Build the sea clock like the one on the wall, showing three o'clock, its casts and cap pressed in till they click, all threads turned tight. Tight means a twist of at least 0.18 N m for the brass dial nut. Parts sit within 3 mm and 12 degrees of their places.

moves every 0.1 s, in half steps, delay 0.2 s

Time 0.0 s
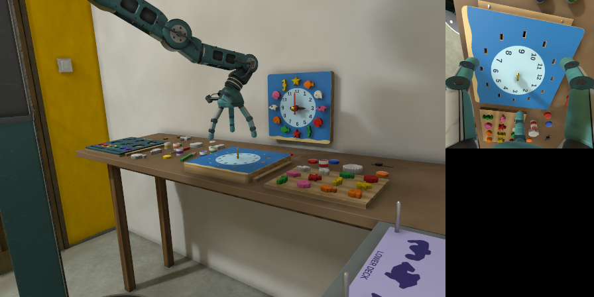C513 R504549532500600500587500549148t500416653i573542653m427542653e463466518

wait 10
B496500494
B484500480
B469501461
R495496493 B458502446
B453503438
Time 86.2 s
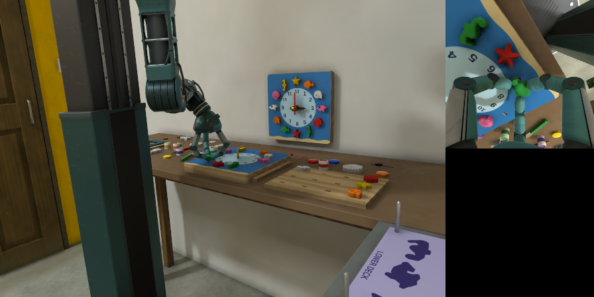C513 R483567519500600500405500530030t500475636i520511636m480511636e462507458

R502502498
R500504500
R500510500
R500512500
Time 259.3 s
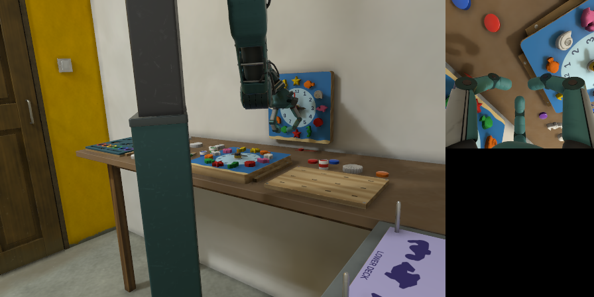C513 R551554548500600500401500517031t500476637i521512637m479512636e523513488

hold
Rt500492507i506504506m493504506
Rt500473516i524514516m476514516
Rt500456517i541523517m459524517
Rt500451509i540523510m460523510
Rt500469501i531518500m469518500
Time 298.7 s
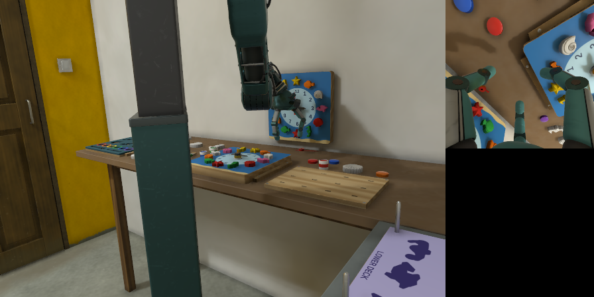C513 R552555547500600500401500516085t500445652i542524652m458524652e523513487

Rt500505500i496498500m504498500
Rt500505500i496498500m504498500
Rt500505500i496498500m504498500
Rt500505500i496498500m504498500
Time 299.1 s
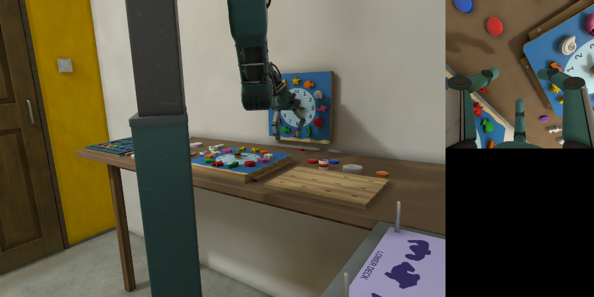C513 R552555547500600500401500516074t500451653i537522652m462522652e523513487

Rt500505500i496498500m504498500
Rt500505500i496498500m504498500
Rt500505500i496498500m504497500
Rt500505500i496498500m504497500
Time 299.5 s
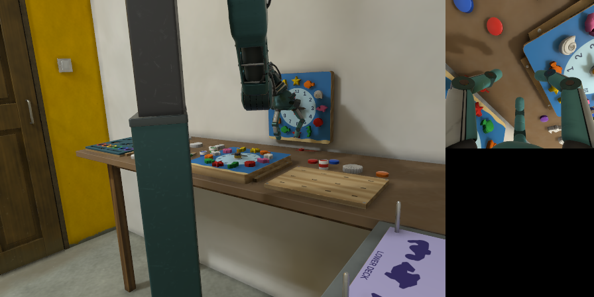C513 R552555547500600500401500516064t500457653i533519652m466520652e523513487

Rt500505500i496498500m504498500
Rt500505500i496498500m504498500
Rt500505500i496498500m504498500
Rt500505500i496498500m504498500
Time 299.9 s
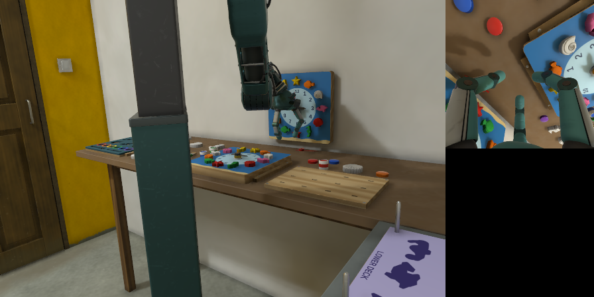C513 R552555547500600500401500516053t500463653i529517652m471517652e523513487

Rt500505500i496498500m504498500
Rt500505500i496498500m504498500
Rt500505500i496498500m504498500
Rt500505500i496498500m504498500
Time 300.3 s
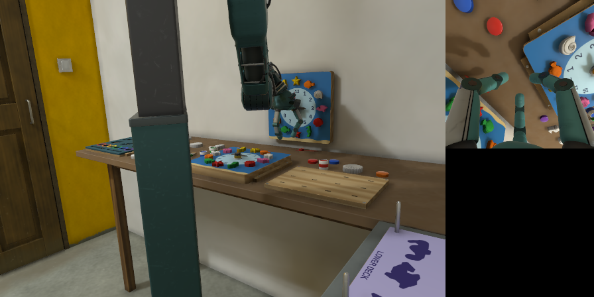C513 R552555547500600500401500516042t500469653i524514652m475514652e523513487

Rt500505500i496498500m504498500
Rt500505500i496498500m504498500
Rt500505500i496498500m504498500
Rt500505500i496498500m504498500
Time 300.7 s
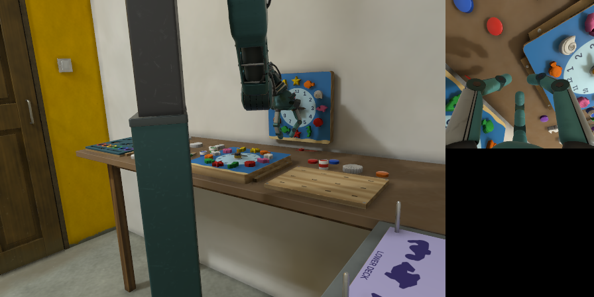C513 R552555547500600500401500516031t500475653i520512652m480512652e523513487

Rt500505500i496498500m504497500
Rt500505500i496498500m504497500
Rt500505500i496497500m504497500
Rt500505500i496497500m505497500
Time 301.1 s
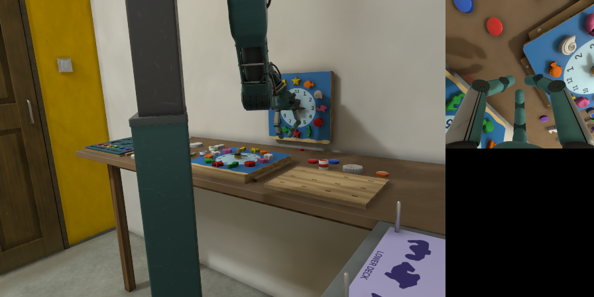C513 R552555547500600500401500516020t500481653i516509653m484509653e523513487

Rt500505500i495497500m505497500
Rt500505500i495497500m505497500
Rt500505500i495497500m505497500
Rt500505500i495497500m505497500
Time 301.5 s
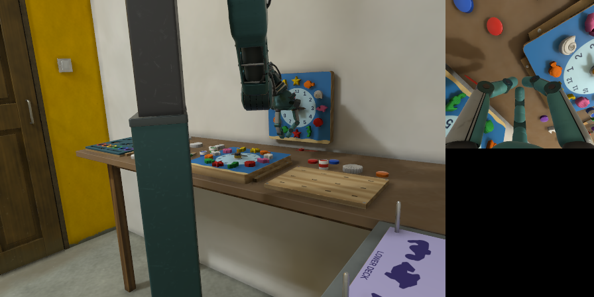C513 R552555547500600500401500516008t500488653i511506653m489506653e523513487

Rt500505500i495497500m505497500
R503502504505498495500t500503499i496498498m504498498
R510506513514494486500t500505497i493496496m507496496
R515512520521492479500t500506497i493496496m507496496
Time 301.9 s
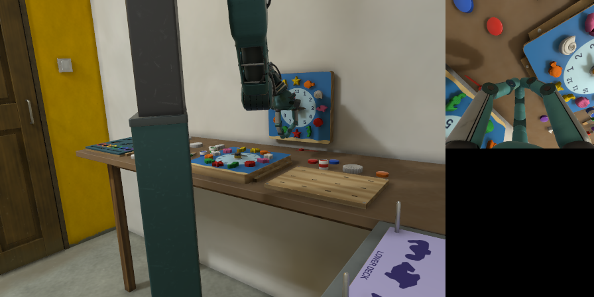C513 R552555547501600500401501516000t500492653i507504654m493504654e523513487

R518514524524490474500
R520514523526490474500
R520514525526490472500
R520516525526490472500
